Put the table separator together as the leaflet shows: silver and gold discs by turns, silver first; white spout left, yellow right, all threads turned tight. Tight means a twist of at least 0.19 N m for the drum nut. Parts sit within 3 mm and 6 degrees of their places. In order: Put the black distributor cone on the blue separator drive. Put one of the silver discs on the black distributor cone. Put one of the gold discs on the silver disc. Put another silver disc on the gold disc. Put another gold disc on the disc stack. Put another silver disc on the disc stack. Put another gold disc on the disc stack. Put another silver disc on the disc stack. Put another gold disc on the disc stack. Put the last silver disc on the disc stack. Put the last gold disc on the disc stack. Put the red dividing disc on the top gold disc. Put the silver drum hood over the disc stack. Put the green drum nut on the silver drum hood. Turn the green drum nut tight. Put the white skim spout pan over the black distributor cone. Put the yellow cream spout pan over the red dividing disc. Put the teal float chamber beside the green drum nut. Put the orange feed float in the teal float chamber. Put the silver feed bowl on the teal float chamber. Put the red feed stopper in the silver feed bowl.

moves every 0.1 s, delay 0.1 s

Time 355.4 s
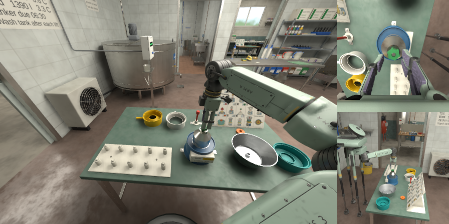C535 R543587358500600500504500400046e577544278

R474502532500469500500
R473512534500468500500
R472516534501468500500
R472519534501468500500
R472521534501467500500
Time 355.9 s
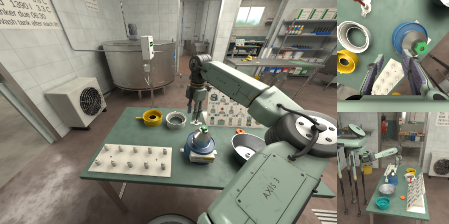C535 R529590374500600500557500418046e568550298

R473523535501467500500
R472524535501468500500
R472525534501468500500
R472526534501467500500
R473528534501467500500
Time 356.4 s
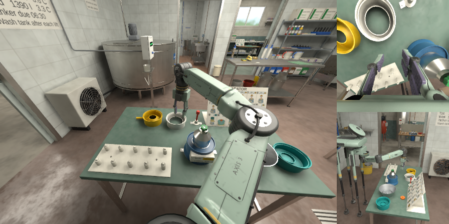C535 R516601390500600499591500458046e558557313

R474527534501468500500
R473528534501469500500
R475526531501471500500
R480521525501477500500
R486515518501483500500
